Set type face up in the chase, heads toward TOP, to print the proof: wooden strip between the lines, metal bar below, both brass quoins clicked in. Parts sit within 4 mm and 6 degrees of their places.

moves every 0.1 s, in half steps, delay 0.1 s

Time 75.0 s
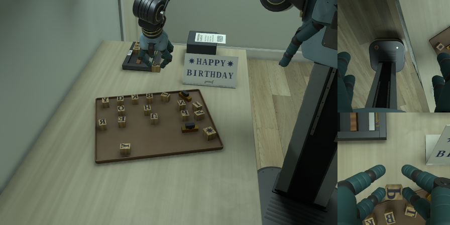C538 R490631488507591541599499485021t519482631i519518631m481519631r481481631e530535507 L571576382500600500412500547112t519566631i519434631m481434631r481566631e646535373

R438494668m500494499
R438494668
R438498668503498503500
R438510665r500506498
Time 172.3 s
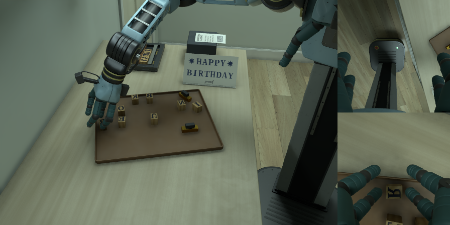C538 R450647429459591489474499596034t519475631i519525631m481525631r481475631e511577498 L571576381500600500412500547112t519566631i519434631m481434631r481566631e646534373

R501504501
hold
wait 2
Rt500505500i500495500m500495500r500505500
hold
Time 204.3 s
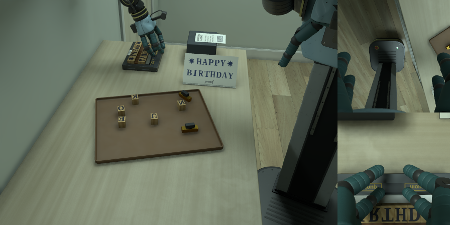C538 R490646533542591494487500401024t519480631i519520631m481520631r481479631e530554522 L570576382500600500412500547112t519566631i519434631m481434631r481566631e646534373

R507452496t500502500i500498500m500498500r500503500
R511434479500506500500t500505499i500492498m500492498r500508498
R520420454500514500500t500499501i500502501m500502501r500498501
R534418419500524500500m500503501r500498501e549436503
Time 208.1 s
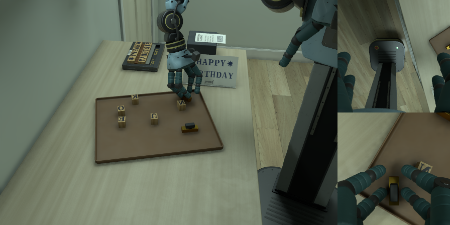C538 R516648464528591468424500435020t519482631i519518631m481518631r481482631e534536514 L571576381500600500412500547112t519566631i519434631m481434631r481566631e646534373

Rt500505500i500495500m500495500r500504500
hold
Rt500505500m500495500r500505500
Rt500502500m500498500r500502500
Rt500504499i500494498m500494498r500506498
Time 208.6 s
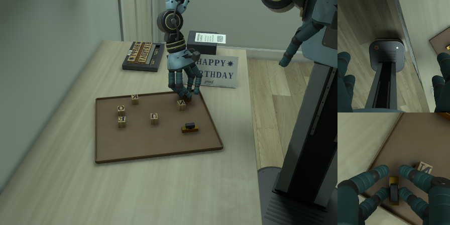C538 R516648464528591468424500435010t519487631i519514631m481514631r481486631e534536514 L571576381500600500412500547112t519566631i519434631m481434631r481566631e646534373

Rt500508497i500488495m500487495r500512495
Rt500511495i500483492m500481491r500518492
Ri500486493
R503496500t500504498i500493497m500486494r500513494
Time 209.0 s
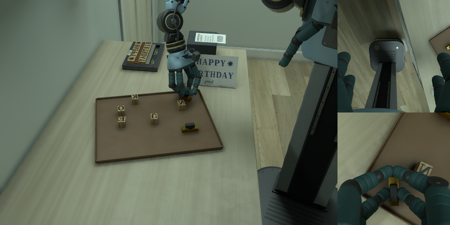C538 R516648464528591468424500435000t519493629i519505628m481511630r481488630e534536514 L571576381500600500412500547112t519566631i519434631m481434631r481566631e646534373

R503486500t500497501i500503502m500496499r500503499
R503472500t500496501i500505502m500497499
R501450501r500503499
R501432504501496501500t500501500i500500499m500493497r500506497
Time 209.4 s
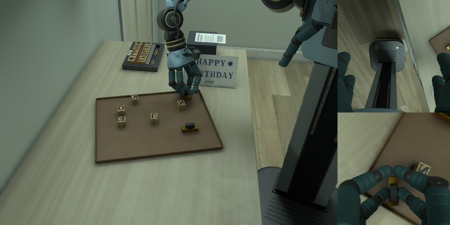C538 R516646464528591468424500435001t519490630i519508629m481512631r481487631e535535514 L571576381500600500412500547112t519566631i519434631m481434631r481566631e646534373

R494418520501480501500t500507498i500491496m500486494r500514494
R488414539500456500500t500510496i500486493m500482491r500518491
R477422563500432500500
R469434581499412499500t500500499i500498499m500491496r500509496
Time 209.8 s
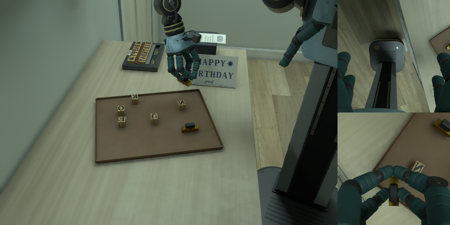C538 R515633468531591472433500426000t519493629i519505628m481511630r481488630e542530515 L571576381500600500412500547112t519566631i519434631m481434631r481566631e646534373

R465452594501400499500t500496501i500505502m500497499r500502499e493518513
R462466599501394499500t500496501m500497499r500503499
R460476601501392499500
R459484602501392499500t500503499i500495498m500490496r500510496
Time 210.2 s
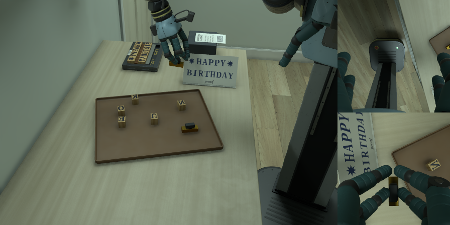C538 R509626483541591491480499402003t519490629i519509629m481512631r481487630e543531517 L571576382500600500412500547112t519566631i519434631m481434631r481566631e646534373

R456490602501392499500t500509496i500487494m500483492r500517492
R454496603503392500500t500509496i500486493m500482491r500518492
R453502602503392500500t500504498i500493497m500486493r500514494e491514505
R452508600503392500500t500497502i500504502m500496499r500504499e497512508
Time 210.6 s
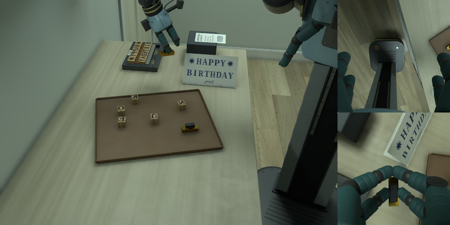C538 R502625499539591515537499407000t519493628i519505627m481511630r481488630e541534518 L571576381500600500412500547112t519566631i519434631m481434631r481566631e646534373

R450516599503390500500t500496502i500506502m500497499r500503499e501512510
R450524599503390500500m500497499r500503499
R449542598503390500500t500503499i500496498m500490496r500510496
R451558593503394500500t500509496i500488494m500483492r500517492
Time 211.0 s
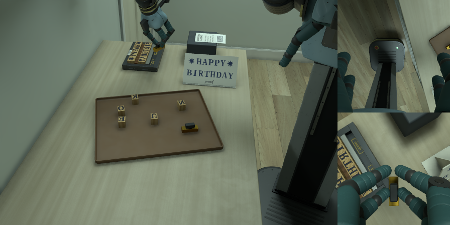C538 R494627515524591534582499443004t519489630i519509629m481512631r481487631e541535519 L571576381500600500412500547112t519566631i519434631m481434631r481566631e646535373

R461566572501416501500i500487493m500482491r500518491
R473562547501442501500t500506497i500490495r500517492
R488544525t500499500i500499500m500491496r500509497
Rt500496501i500506502m500497499r500503499
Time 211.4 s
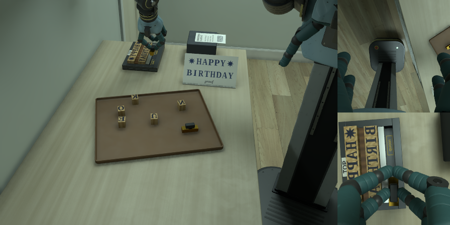C538 R487637526508591541598499482000t519493629i519505627m481511630r481488630e540538521 L571575382500600500412500547112t519566631i519434631m481434631r481566631e646535373

R501510504t500496501r500503499
Rt500499500i500501500m500494497r500506497
R501500501t500506498i500492497m500486494r500514494
Rt500509496i500486494m500482491r500518492
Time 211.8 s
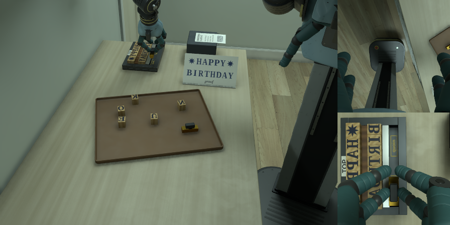C538 R487640527506591542599500486000t519491629i519507628m481512630r481488630e539539520 L571576381500600500412500547112t519566631i519434631m481434631r481566631e646535373

hold
Rt500503499i500495498m500487494r500512495
R503500500500500497500t500496502i500506502m500497499r500502499
R500506503499500484500
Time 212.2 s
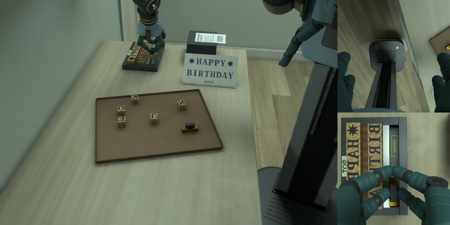C538 R486640527506591542599500486000t519493628i519505628m481511630r481488630e539539520 L571576381500600500412500547112t519566631i519434631m481434631r481566631e646535373

R496512504497500470500r500503499
R496520504495500472500t500503498i500496498m500490496r500510496
R497522503t500509496i500487494m500483492r500517492
R499518501t500509496i500487494m500482492r500518492
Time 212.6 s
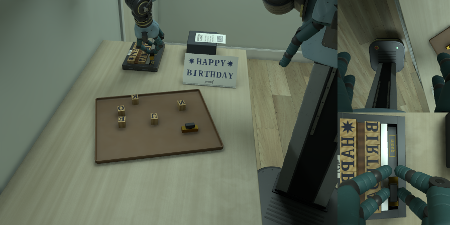C538 R486642527518590540598487486000t519491629i519507628m481511630r481488630e535543520 L571576381500600500412500547112t519566631i519434631m481434631r481566631e646535373

R501510501500500500500m500483492
R506504500502500517500t500500501i500499500m500492497r500509497e511492506
R511504500505500531500t500495502i500505502m500498499r500503499
R513506499503500530500i500505502
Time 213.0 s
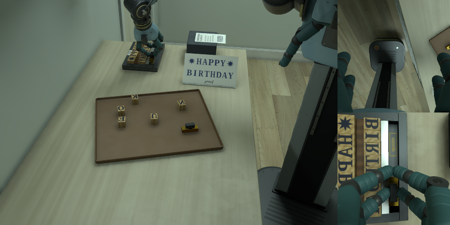C538 R486644528516590541598489486000t519492629i519506628m481511631r481488630e533544519 L571575381500600500412500547112t519566631i519434631m481434631r481566631e646535373

R513510499502500520500t500499500i500501501m500494498r500506498
Rt500506497i500492496m500486494r500513494
Rt500510495i500487493m500482491r500518491
Rt500508496i500489494
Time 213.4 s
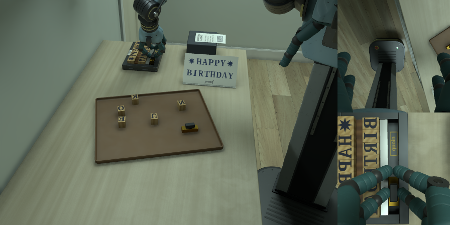C538 R487646527506591542599500486000t519492628i519505628m481511630r481488630e536541520 L571576381500600500412500547112t519566631i519434631m481434631r481566631e646534373

Rt500503499i500495498m500486494r500514494
R503498500t500496502i500505502m500496499r500504499
Rt500496502i500506502m500497499r500503499
Ri500505502m500497499r500503499
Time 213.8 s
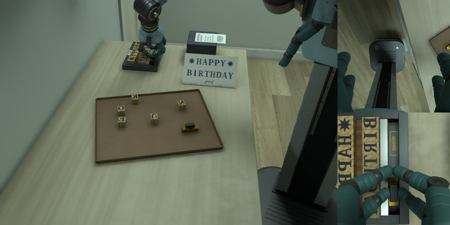C538 R487646527505591542599500486000t519491629i519507628m481512631r481488630e536541520 L571576381500600500412500547112t519566631i519434631m481434631r481566631e646534373

Rt500497501i500504502m500498499r500502499
Rt500495501i500505502m500502500r500499500
Rt500494501i500506501m500504500r500497500
Rt500496501i500505501
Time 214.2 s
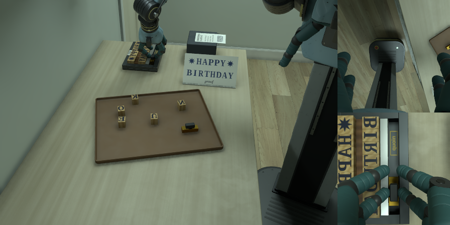C538 R487646527506591542599500486012t519485631i519513630m481514631r481486631e536541520 L571576381500600500412500547112t519566631i519434631m481434631r481566631e646534373

hold
hold
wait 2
R503490500
R503480500
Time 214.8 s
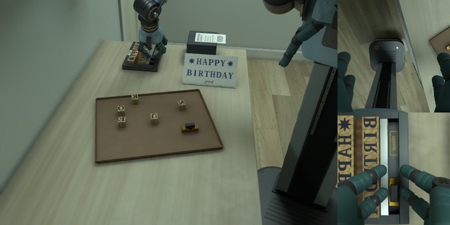C538 R487646527506591542599500486017t519483631i519516631m481516631r481485631e536541520 L571576381500600500412500547112t519566631i519434631m481434631r481566631e646534373

R503464500
R504452496
R512440472500510500500
R523436443500520500500
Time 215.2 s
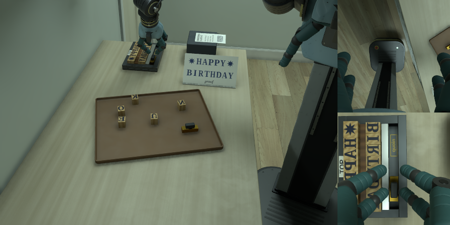C538 R487640527505591542599500486017t519483631i519516631m481516631r481484631e538539520 L571576381500600500412500547112t519566631i519434631m481434631r481566631e646534373

R535448403500536500500e502488490
R545464373500546500500e483500485
R551482353499554499500e467512482
R556492343499556499500e454520477
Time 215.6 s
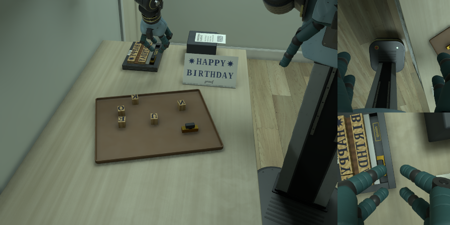C538 R492633511513591540595501468017t519483631i519516631m481516631r481484631e540536519 L571576381500600500412500547112t519566631i519434631m481434631r481566631e646535373

R559498340499558499500e447530476
R559500340499558499500
R557500339499558499500
R557500339499558499500
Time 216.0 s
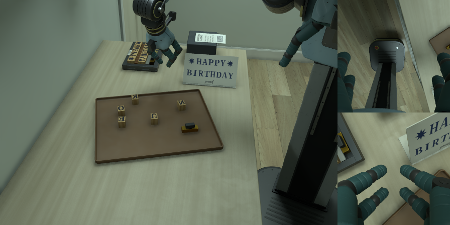C538 R501632486524591535580501441017t519483631i519516631m481516631r481484631e532539515 L571576381500600500412500547112t519566631i519434631m481434631r481566631e646534373

R557500339499558499500
R557500339499558499500
R554500339497558500500
R554504339496558498500
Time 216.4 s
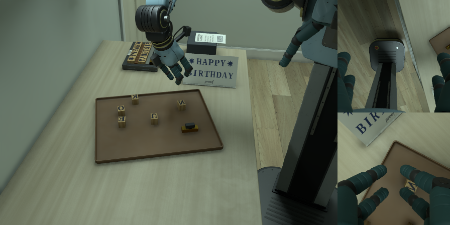C538 R509632461533591526559502419017t519483631i519516631m481516631r481484631e522548510 L571576381500600500412500547112t519566631i519434631m481434631r481566631e646534373

R553520343496558498500
R550536352496556498500
R540550385496544498500
R529552423497530500500
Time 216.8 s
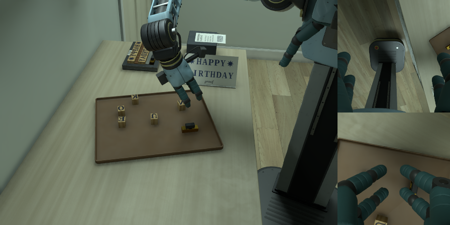C538 R517635436539591515533501405017t519483631i519516631m481516631r481484631e513566502 L571576381500600500412500547112t519566631i519434631m481434631r481566631e646534373

R517540459
hold
hold
hold
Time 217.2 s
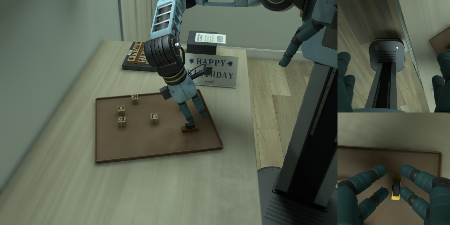C538 R519641429541591510524501403017t519483631i519516631m481516631r481484631e511579498 L571576381500600500412500547112t519566631i519434631m481434631r481566631e646534373

hold
R503500500
Rt500499500i500501500m500501500r500498500
hold
R503500500i500501500m500501500
R503506500i500501500
R501514499501500499500
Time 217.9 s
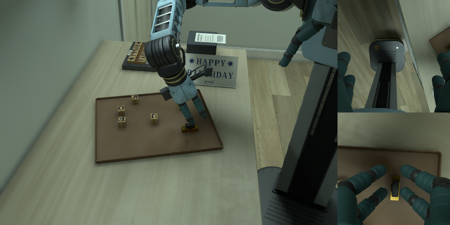C538 R519642429541591510523500403018t519482631i519517631m481517631r481483631e511579498 L571576381500600500412500547112t519566631i519434631m481434631r481566631e646534373

R501524499
R503530500
R503528500
R503520500
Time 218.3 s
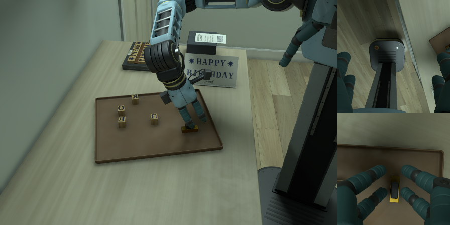C538 R519645428541590511523501403019t519482631i519518631m481517631r481482631e511582497 L571576381500600500412500547112t519566631i519434631m481434631r481566631e646534373

R501512501499500501500
hold
hold
hold
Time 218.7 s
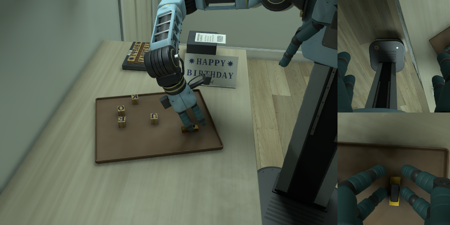C538 R519648428541591510523500403019t519482631i519518631m481517631r481482631e511583497 L571576381500600500412500547112t519566631i519434631m481434631r481566631e646534373

hold
Rt500505500i500495500m500495500r500504500
hold
Rt500505500i500495500m500495500
Rt500503500i500496500m500499500r500504501
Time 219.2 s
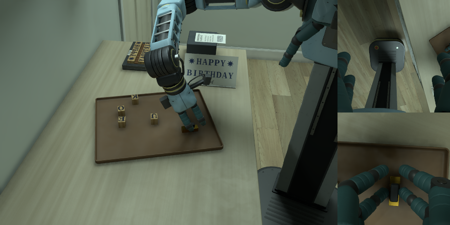C538 R519648428541591510523500403011t519487631i519514631m481514631r481485631e511583497 L571576381500600500412500547112t519566631i519434631m481434631r481566631e646534373

Rt500502499i500498499m500497499r500502500
Rt500505498i500493497m500491497r500507497
R503492500t500508496i500487494m500485494r500513494
R504480502t500509496i500486493m500483492r500515493
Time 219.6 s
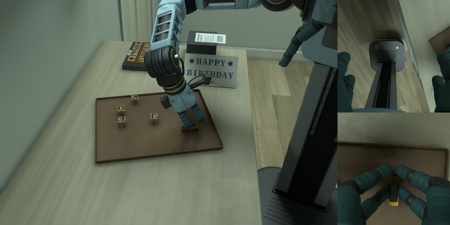C538 R519648428541591510523500403001t519491630i519509629m481512631r481488631e511583497 L571576381500600500412500547112t519566631i519434631m481434631r481566631e646534373

R503460500i500490495r500515493
R503440500t500499500i500499500m500493497r500506497
R500424514500508500500t500497501i500504502m500498499r500502499
R495414541500520500500r500502499e516392540
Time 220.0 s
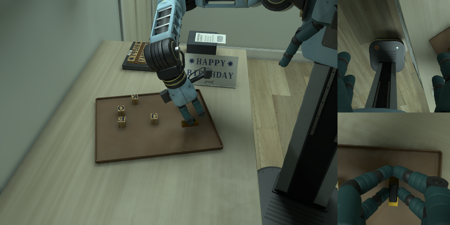C538 R519642428541591510523500403000t519492629i519506628m481511631r481487630e511581497 L571576381500600500412500547112t519566631i519434631m481434631r481566631e646534373

R486416576500536500500t500501500i500500499m500494498r500505498
R477428615500556500500t500506498i500492496m500487494r500513495
R469444645500572500500t500509496i500487493m500482491r500517492
R463458662500582500500r500517492
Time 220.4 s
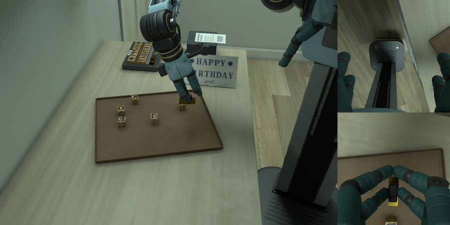C538 R516630440542591502503500400000t519493629i519506628m481511630r481488630e516558506 L571576381500600500412500547112t519566631i519434631m481434631r481566631e646534373

R458468669500586500500t500501500i500498500m500492497r500508497e631398575
R457478673500588500500t500496501i500505502m500498499r500502499e623432566
R457484673500586500500t500496501e610456556
R458490674500586500500i500503501e595472545
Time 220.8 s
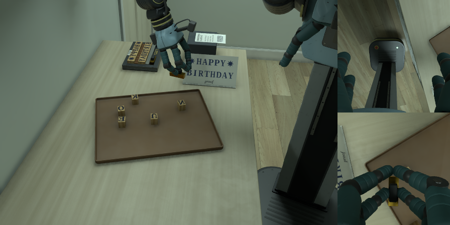C538 R510625466539590482458500409000t519491629i519507629m481512630r481487630e537538518 L571575381500600500412500547112t519566631i519434631m481434631r481566631e646535373

R458494674501586501500t500503498i500495497m500490496r500509496e580486538
R458500674501584501500t500509496i500487494m500483492r500516493e564496530
R458504674503584500500t500509496i500487493m500482491r500517492e547508527
R459510673503582500500t500504498i500493497m500487494r500513494e528510518
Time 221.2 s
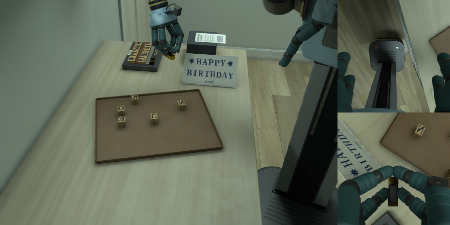C538 R502625492526590466422499438000t519493628i519505627m481511630r481487630e551535525 L571576382500600500412500547112t519566631i519434631m481434631r481566631e646534373

R459514673503582500500t500497502i500504502m500497499r500503499e501502501
R459518673503582500500t500496502i500505502m500498499r500502499e474496486
R460530670503580500500e452508484
R460546664504576502500t500503498i500496498m500491496r500509496e448536500
